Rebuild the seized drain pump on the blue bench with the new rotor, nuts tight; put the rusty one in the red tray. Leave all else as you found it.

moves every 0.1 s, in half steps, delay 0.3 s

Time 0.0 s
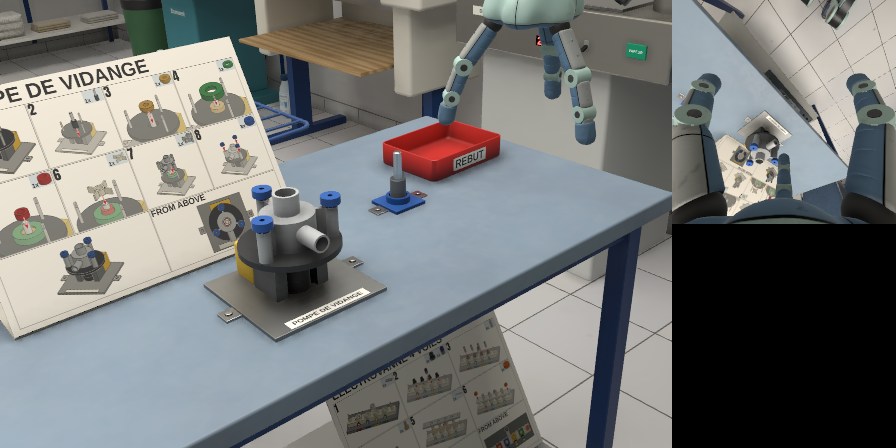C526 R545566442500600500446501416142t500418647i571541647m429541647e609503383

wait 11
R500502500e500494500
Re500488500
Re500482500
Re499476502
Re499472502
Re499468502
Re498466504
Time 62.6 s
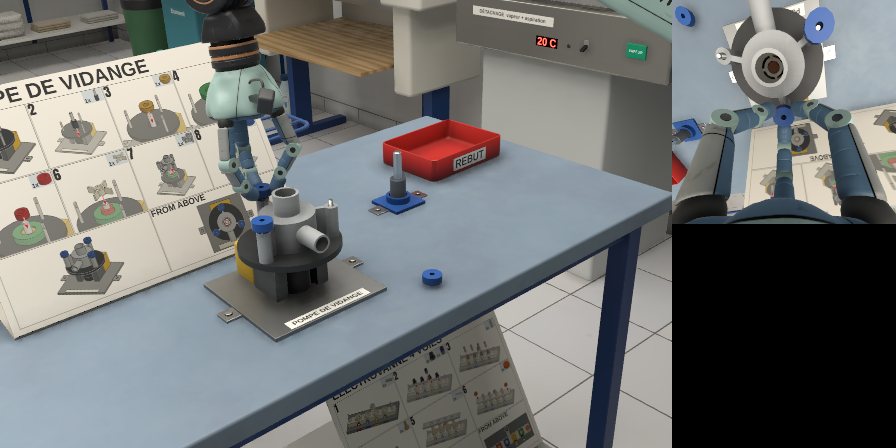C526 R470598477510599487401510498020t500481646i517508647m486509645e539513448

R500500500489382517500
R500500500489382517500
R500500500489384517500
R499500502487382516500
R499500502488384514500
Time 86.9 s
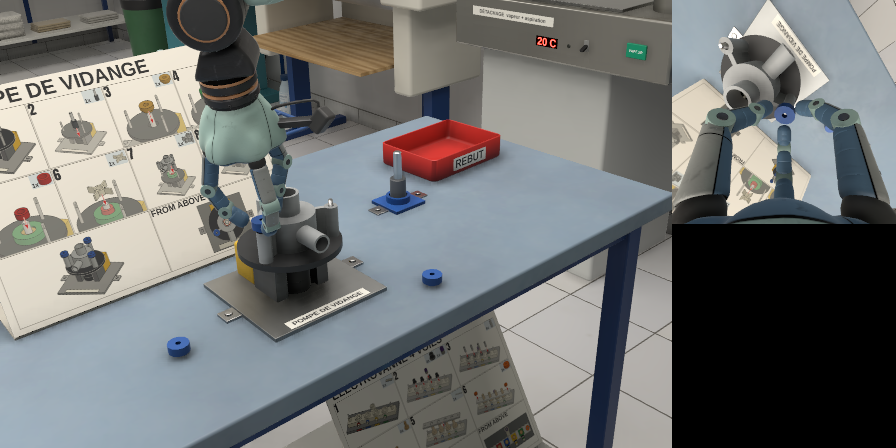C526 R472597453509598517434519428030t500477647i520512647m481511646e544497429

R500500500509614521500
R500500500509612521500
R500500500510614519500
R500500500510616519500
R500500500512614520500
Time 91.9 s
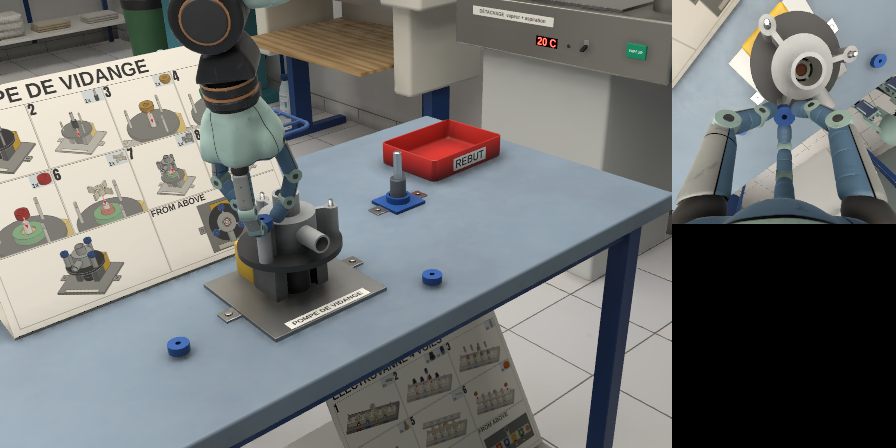C526 R472598453508598517588500452020t500483647i516509647m485509646e543497429

Ri491491494m508493496
Rt500510495i490491494
Rt500507497i494494496m505496498
Rt500502499i498498499m502498499
R500502500500502500500t500499500i501501500m499500500
R500500500502506501500t500497500i503501500m497501500
R500498500501514503500t500496500i504502500m496502500
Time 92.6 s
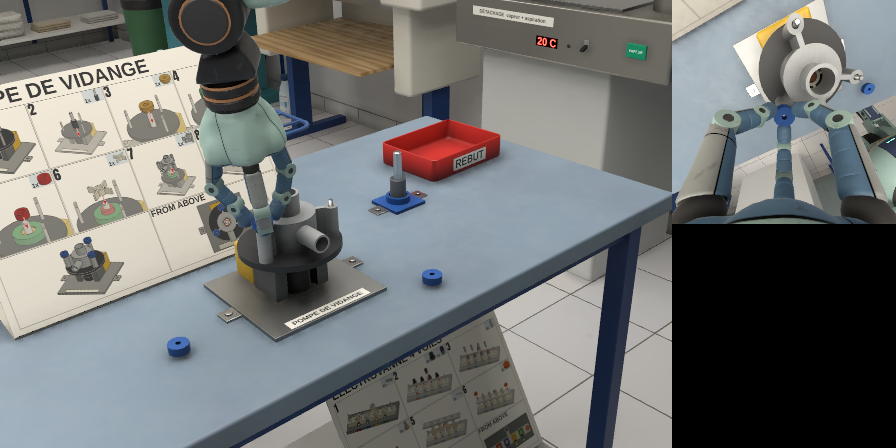C526 R472598453508598516596497471020t500483647i516509647m484510646e544497429

R500496500504552509500
R499494502508590515500t500497500m499501500
R500494500509610516500
R500498500509614518500
R500500500510614519500i499500500m500500501
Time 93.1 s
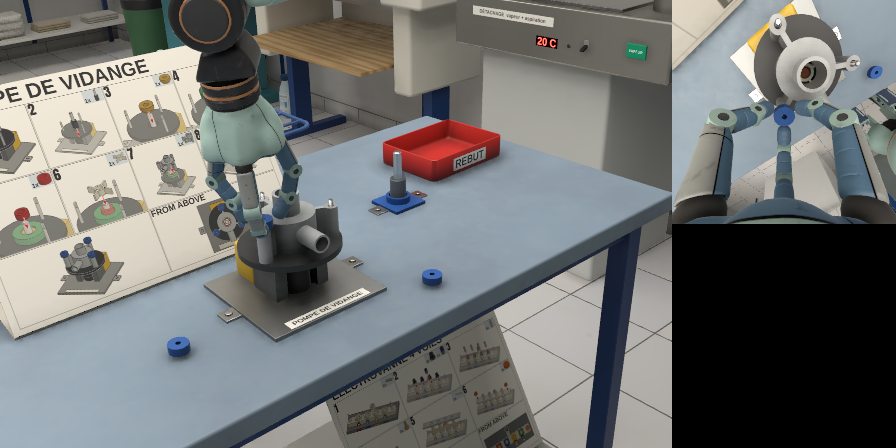C526 R472598453508598516584502446029t500478647i520512647m480512646e544497429

R500500500510612519500i499500499
R500500500510614519500
R500500500509614518500
R500500500509616518500
R500500500509612518500
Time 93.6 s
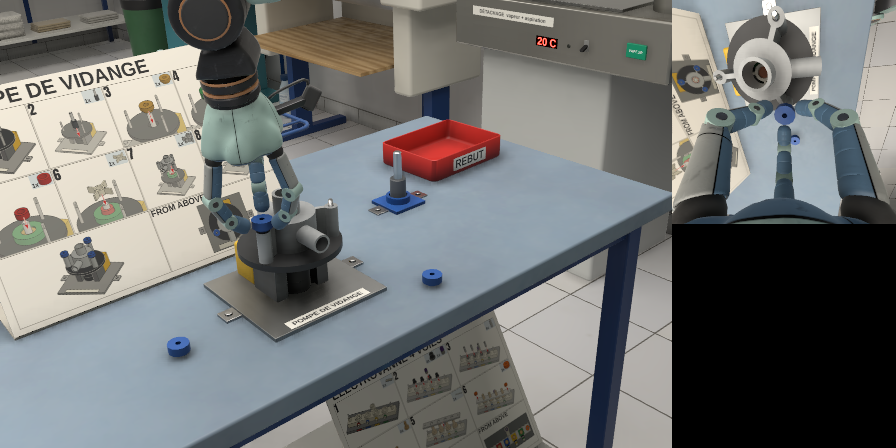C526 R472597453508598517493517402030t500477647i520512647m480512647e544497429

R500500500509612518500
R500500500510614519500
R500500500510614519500
R500500500509612518500
R500500500509614518500
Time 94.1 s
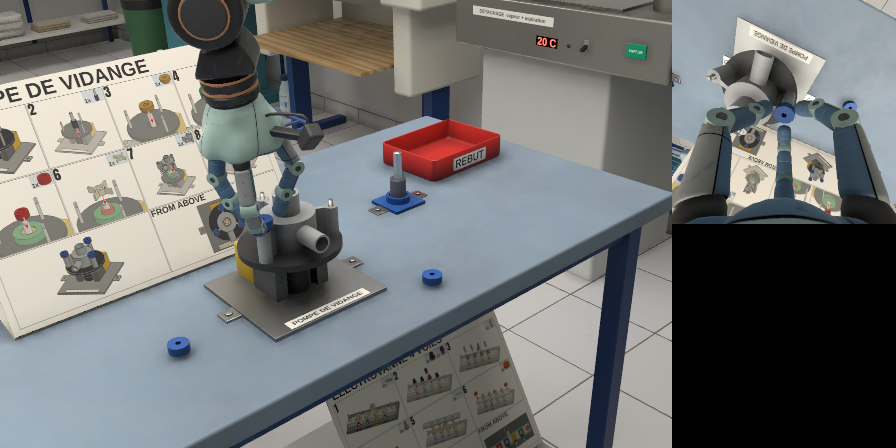C526 R472597453508598516409514462030t500477647i520512646m480512647e544497429

R500500500509614518500
R500500500510616519500
R500500500510614519500
R500500500510612519500
R500500500510614519500
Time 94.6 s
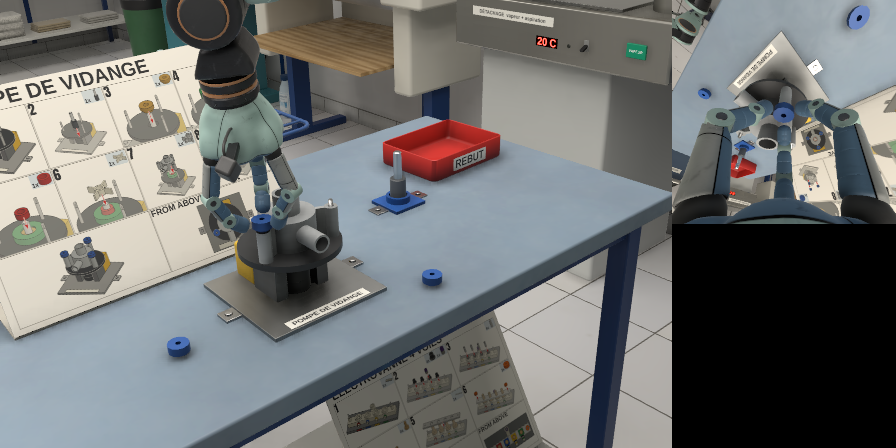C526 R472597453509598516422497563030t500477647i520512646m480512647e544497429

R500500500509612518500
R500500500509614518500
R502502501510614519500
R500504500510614519500
R500504500510614519500
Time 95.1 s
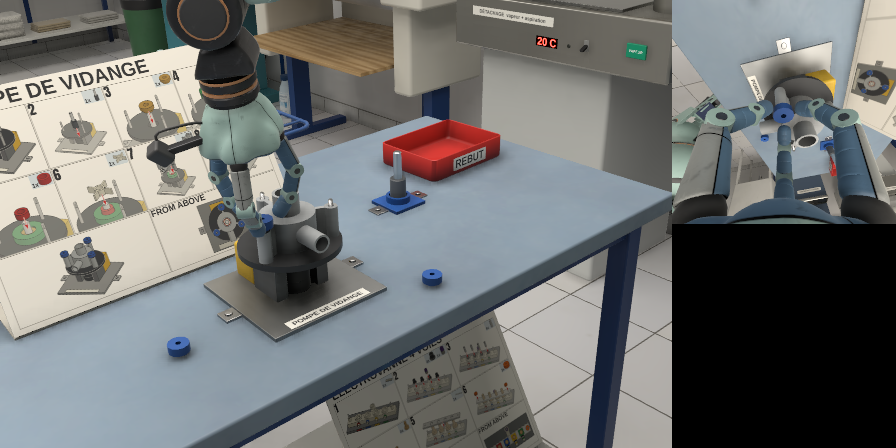C526 R472597453509598516518483597030t500477647i520512646m480512647e544497429

R500506500509606518500
R500504500505566512500
R500502500503524504500
hold
hold
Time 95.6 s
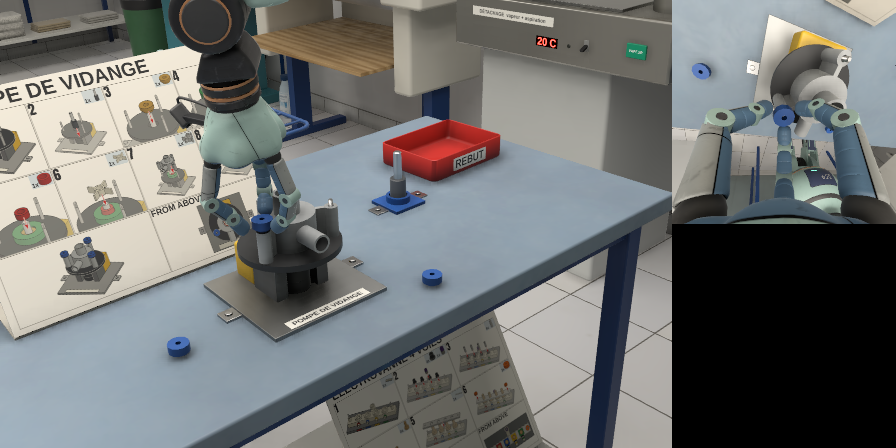C526 R472598453508598516593487535030t500477647i520512646m480512647e544497429

Rt500505500i496497500m505497500
hold
R500500500500496500500t500506500m505497500
R500500500499486497500t500501500i496498500m501499499
R500500500496448491500t500503499i497498499m504497498
R500500500492410485500t500506497i493496497m509495496
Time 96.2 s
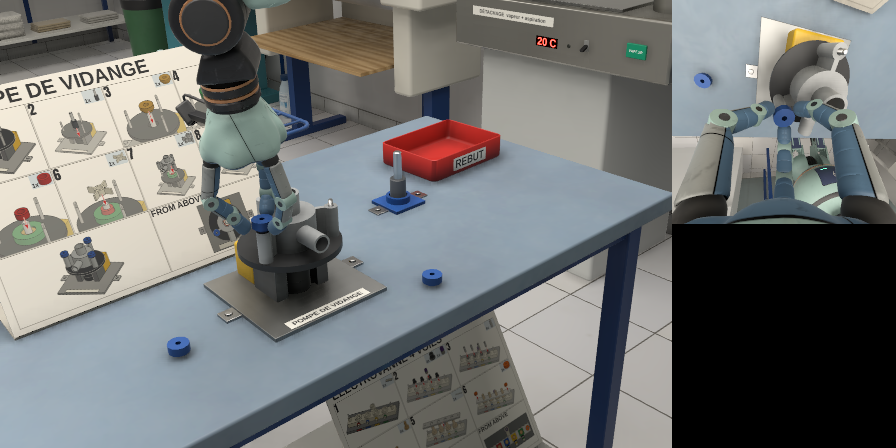C526 R472598453508598516594487530024t500480647i517510647m483510647e544497429

R500500500491390482500t500509496i490493494m513494494
R500500500490386481500t500509496i490492494m514494494
R500498500489388483500
R500498500489386483500m514495494
R500498500491386482500i492493495m514495493
